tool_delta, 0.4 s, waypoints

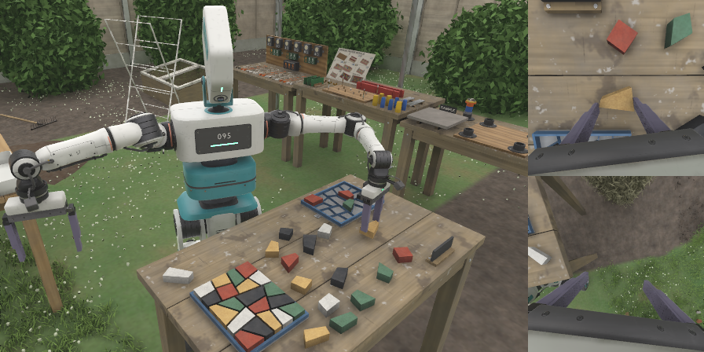R -566 675 832, 0 100 0, -95 0 -32, 128. L 403 815 1183, 0 100 0, -67 0 -74, 79. Base. Camera 873, 1 47 88, 100 -1 0

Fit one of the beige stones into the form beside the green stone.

R500500500 L479477470500500573490
